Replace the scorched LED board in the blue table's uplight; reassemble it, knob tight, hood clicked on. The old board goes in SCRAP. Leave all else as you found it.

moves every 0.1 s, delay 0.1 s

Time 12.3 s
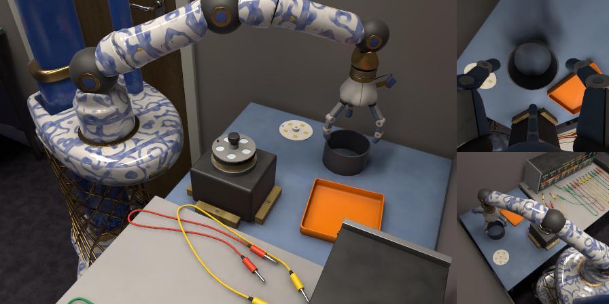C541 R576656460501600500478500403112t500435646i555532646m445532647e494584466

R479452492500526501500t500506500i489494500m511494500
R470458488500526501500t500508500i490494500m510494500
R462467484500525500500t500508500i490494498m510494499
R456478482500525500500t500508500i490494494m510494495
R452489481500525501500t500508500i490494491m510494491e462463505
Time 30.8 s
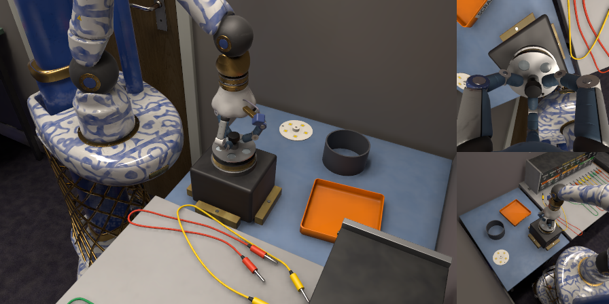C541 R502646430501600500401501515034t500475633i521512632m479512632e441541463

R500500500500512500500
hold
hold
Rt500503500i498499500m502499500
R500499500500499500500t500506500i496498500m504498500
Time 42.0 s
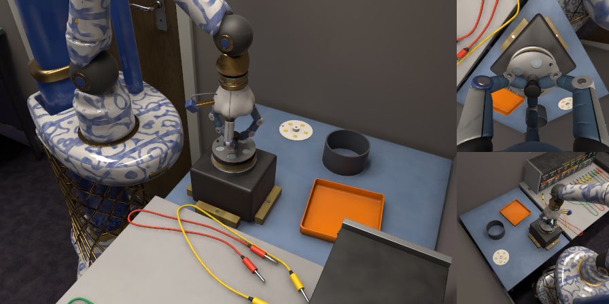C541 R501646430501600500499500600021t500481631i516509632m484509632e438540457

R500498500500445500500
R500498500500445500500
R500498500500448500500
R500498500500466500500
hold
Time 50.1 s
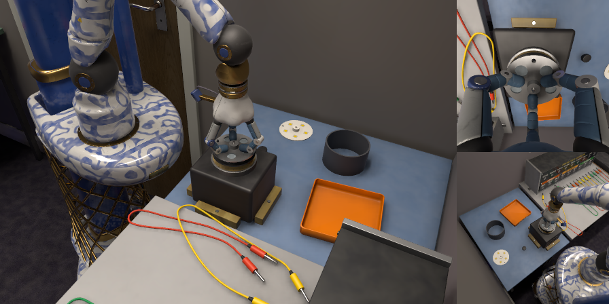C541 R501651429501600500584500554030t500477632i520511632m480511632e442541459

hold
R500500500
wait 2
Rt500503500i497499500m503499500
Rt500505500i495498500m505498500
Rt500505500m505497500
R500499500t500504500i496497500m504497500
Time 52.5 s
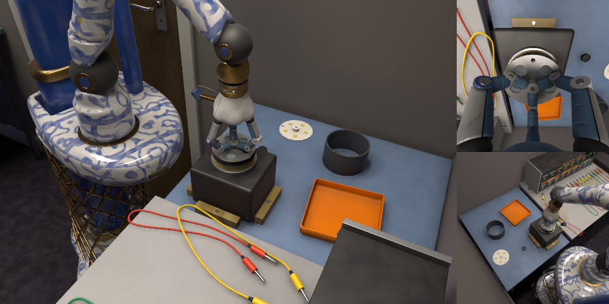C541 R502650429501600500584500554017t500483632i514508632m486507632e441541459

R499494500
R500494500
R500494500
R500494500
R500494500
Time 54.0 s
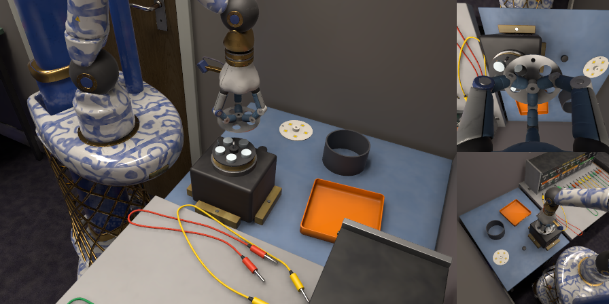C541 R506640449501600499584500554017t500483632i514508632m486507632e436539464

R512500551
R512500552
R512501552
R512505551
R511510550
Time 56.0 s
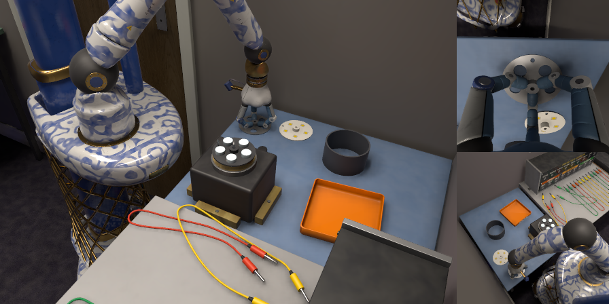C541 R518690503501600500584499554016t500483632i514507632m486507632e474561485

R500500500
hold
hold
hold
R500500500
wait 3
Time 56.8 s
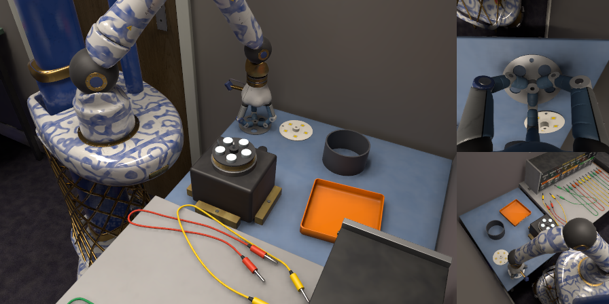C541 R518690503501600500584499554016t500483632i514507632m486507632e474561485

hold
R500500500
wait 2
Rt500503498i495498497m504497497
Rt500501499i498499499m502499499
Rt500499500i501500500m500501500
Rt500499500i501500500m499501500
Rt500498500i502501500m498501500
Rt500498500i502501500m498501500
Rt500495500i505503500m495503500
Rt500496500i505504500m494504500
Ri505504500m494504500
Rt500500501i504504501m497502501
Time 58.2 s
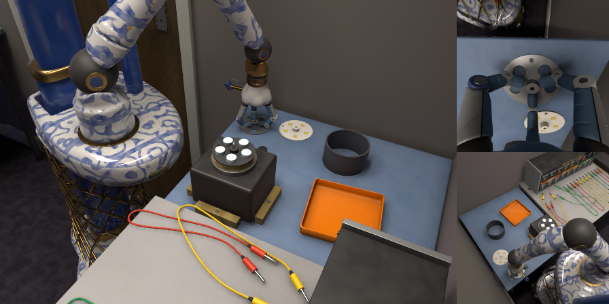C541 R518690503501600500584499554029t500477632i520510632m481511632e474561485

R500499500m500500501
R500495499
R499490499i499500500
R499481499i498499500
R499474500
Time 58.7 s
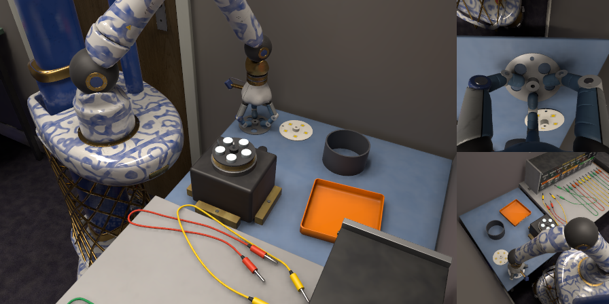C541 R518687503501600500584499554032t500477633i522513633m480512633e471559484

R500475500
R500481500i499499500
R500490500
hold
hold
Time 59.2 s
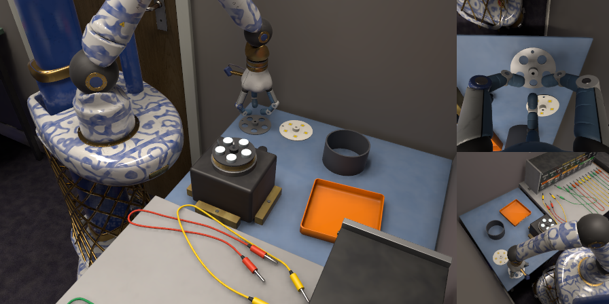C541 R518677503501600500584499554031t500477633i520512633m480512633e467555482

Rt500499500
Rt500494505i505503505m495503505
Rt500477514i520511514m480511514
Rt500460515i533519515m467519515
Rt500452508i540523509m460523509
Ri534519501m467520501
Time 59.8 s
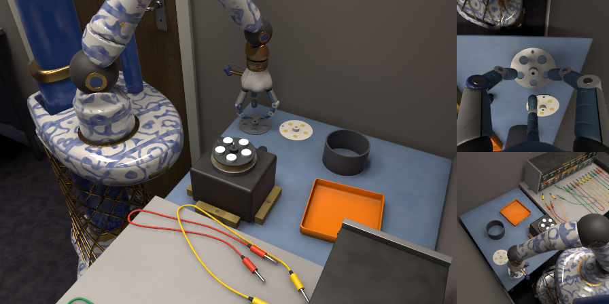C541 R518677503501600500584499554087t500447648i544525648m456525648e467555482

Rt500479498
Rt500492498i509505498m491505498
hold
R500499500t500503499i498500499m501499499
R500492500500499500500t500509500i493496500m506496500
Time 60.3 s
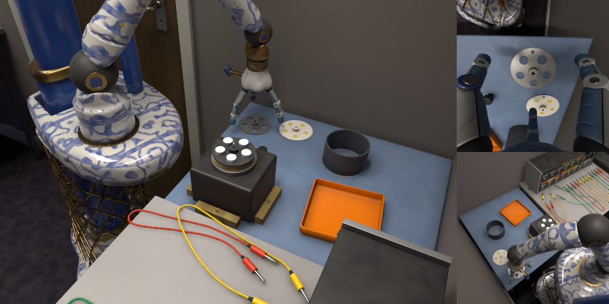C541 R518677503501600500584499554142t500419647i571540647m429541647e467555482

R500484500500498500500t500513500i490494500m510495500
R500472499500496500500t500511500i490494500m510495500
R500462498500495500500t500507500i490495500m509495500
R500455495500494500500t500505500i490495500m509495500
R499454491500494500500t500504500i490494500m509495500
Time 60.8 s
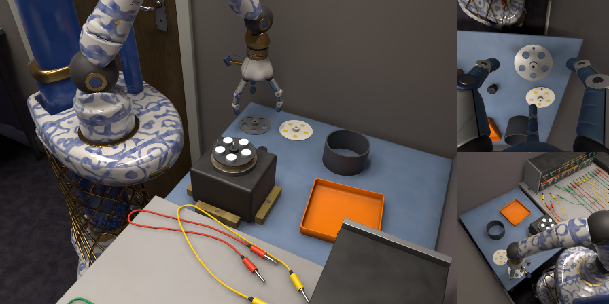C541 R518664502501600500580499559116t500434647i556533647m443533647e458548478

R498457484500495501500t500505500i490494500m509495500
R498460477500495501500t500507500i490494500m509495500
R497466470499495500500t500508500i490494500m509494500
R495472464499494500500t500508500i490494500m509494500
R494481458500494501500t500508500i490494500m510494500
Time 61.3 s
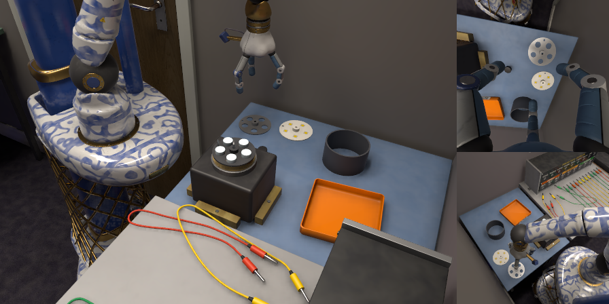C541 R516643491501600500574499567087t500444647i542524647m456525647e445542471

R495488455500495501500t500508500i490494500m510494500
R495494453500495501500t500508500i489494500m511494500
R494498454499494500500t500511500i489494500m511494500
R494500453499494500500t500512500i489494500m512493500
R493499453499495500500t500512500i495497500m511493500
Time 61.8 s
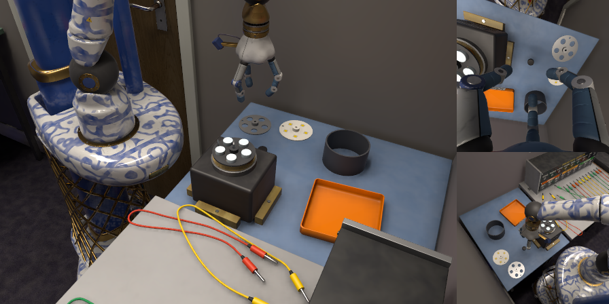C541 R514638467501600500566499575055t500457647i526515647m471517647e440540465

R493499453500495500500t500513499i495497499m506497499
R494500453500495500500t500513499m505497499
R494500452499494501500t500502500i497498499m504498499
R494501453499494501500t500502499i493496498m508496498
R494504456499495500500t500503500i499499500m501500500
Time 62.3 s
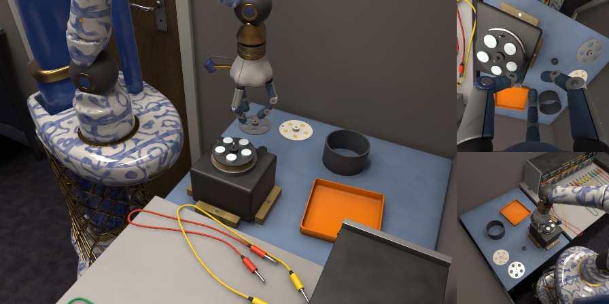C541 R510638441500600500558500581033t500472646i520512646m481511646e440541460

R495508459499495500500m498501500
R496512471500496500500i502501501
R498514484500497500500t500499500i499500500m499500500
R499510494t500502499i495497498m505497498
R500504499499499500500t500500501i500500501m500500501
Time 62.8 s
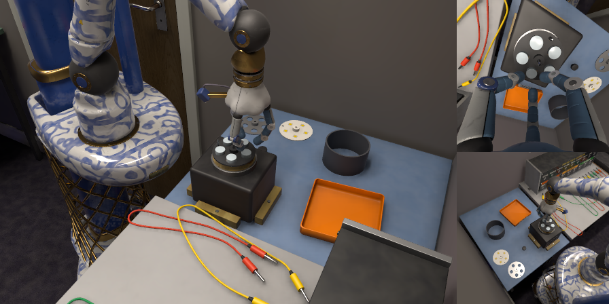C541 R508644426500600500552500585029t500475646i518511646m481511646e444542456

R500500500t500504499i497498499m503498499
Rt500507498i494497497m506496497
R500500500t500501500i502501500m498501500
R500506500
R500512501i506503503e507502502
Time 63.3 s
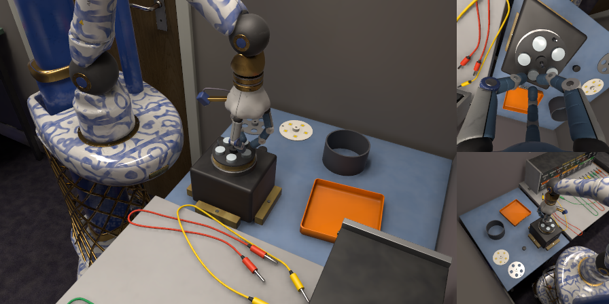C541 R509644426500600500552500586020t500480645i515509645m485508645e445542456

R500514501
R500512500m499501501
R499507499
hold
hold
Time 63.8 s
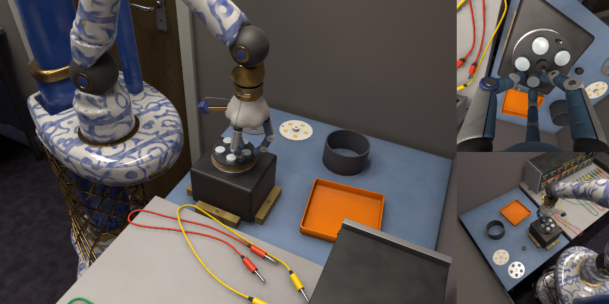C541 R509650426500600500552500586028t500478646i519511647m481511647e447543456

Ri501501500
Rt500502500i498499500m502499500
Rt500504500i496498500m504497500
Rt500504500m504497500
Rt500504500i496497500m505497500
Rt500504500i496497500m505498500
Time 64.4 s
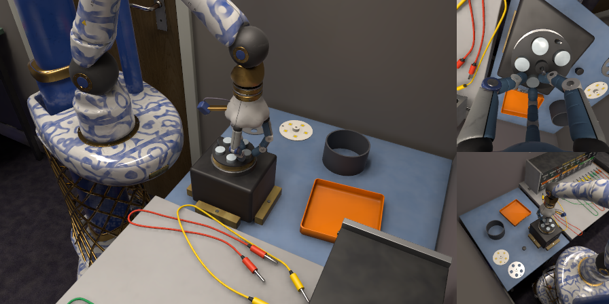C541 R508650426500600500552500586021t500481646i516509647m484509647e447543456

Rt500501499i497498498m503499498
Rt500504498i493496496m507496496
Rt500506497i491495495m509495495
Ri492496496
Rm508496496
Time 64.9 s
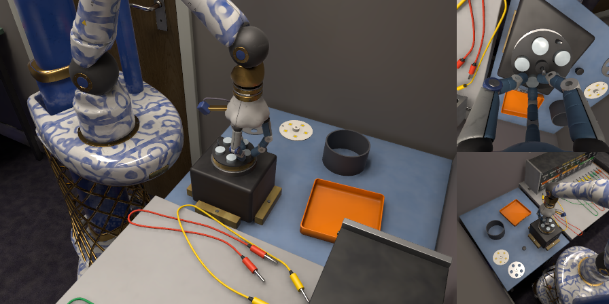C541 R508650426500600500552500586018t500482646i515508646m485508646e447543456

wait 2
R500492500
R501483501
R508473506
R516470512
R528478521
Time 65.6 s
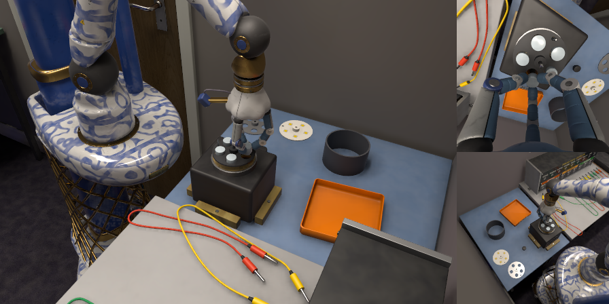C541 R511642427500600500552500586018t500482646i515508646m485508646e445542457

R538489529
R543498533
R542502532
R540508531500500499500
R539517530
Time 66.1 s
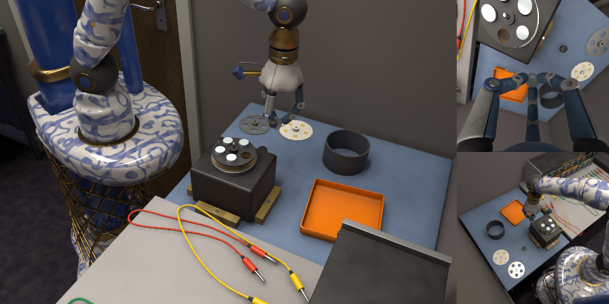C541 R530638443500600500552501586018t500482646i515508646m485508646e458548460

R533529525
R525540519
R517547513e527520506
R510551508
R505553504
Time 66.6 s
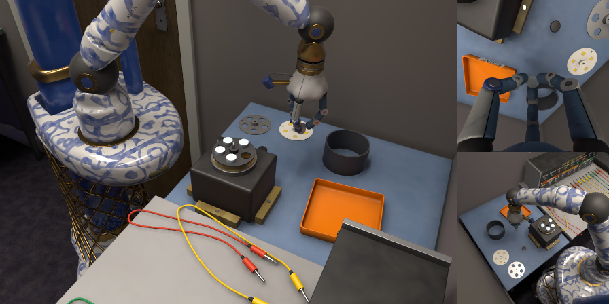C541 R545657454500600500552500586018t500482646i515508646m485508646e474559463

R501552501
R500545500
R499538500
R499525499i492497496m507495496
R499515499
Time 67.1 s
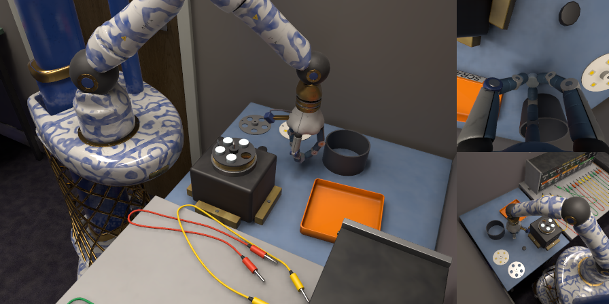C541 R545681455500600500552500586018t500482646i515508646m485508646e483568462

R500506500
hold
hold
hold
Rt500503499i497498499m504498499
Rt500500499i499500500m501500500
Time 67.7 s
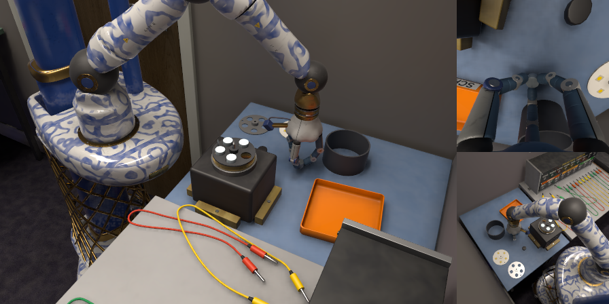C541 R546683455501600500552500586018t500482646i514508646m484508646e483568461

Rt500499500i501500500m499500500
Rt500498500i501501500m499501500
Rt500498500i502501499m498501499
Rt500497500
Rt500499500i502501500m498501500
Rt500499500m498501500
R500494500i502501501
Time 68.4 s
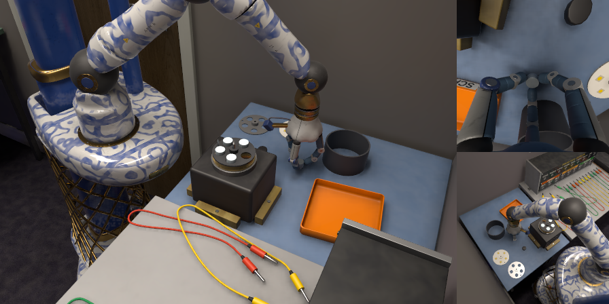C541 R546683455501600500552500586025t500479646i517510646m482509646e483568461

R500484500m499501500
R500470500500498500500
R500456499500495500500
R498448499500493500500i501500500e478478502
R496445498500492500500e477478502
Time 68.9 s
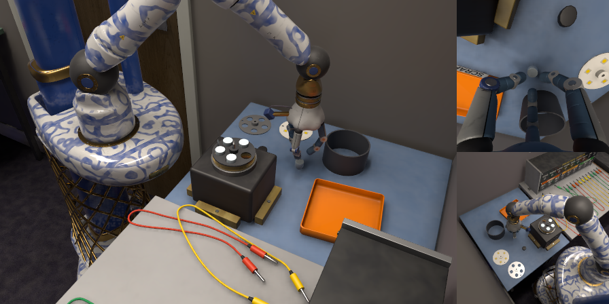C541 R545669455501600500548500588027t500478646i518511646m480510646e476560462

R491445496500491500500e474478500
R485448492500491501500
R475455487500491501500
R466465482500491501500
R457478478500492501500
